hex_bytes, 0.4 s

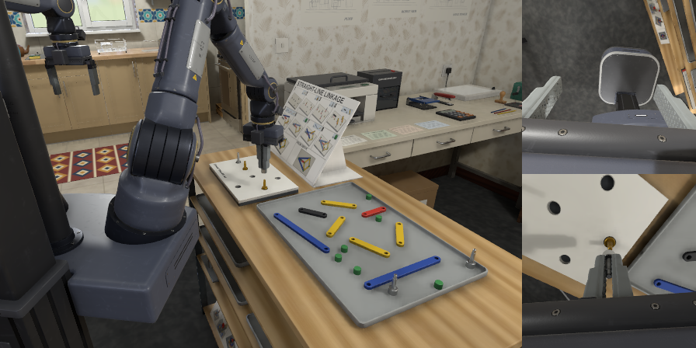R 0 430 986, 1 100 -1, 88 -1 -47, 7. L -534 209 1032, 0 100 0, 99 0 -14, 110. Base. Camera 536, -1 42 91, 100 2 0

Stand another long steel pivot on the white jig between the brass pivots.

A614EF8EE800800800FF08007FA801800800800000800800800
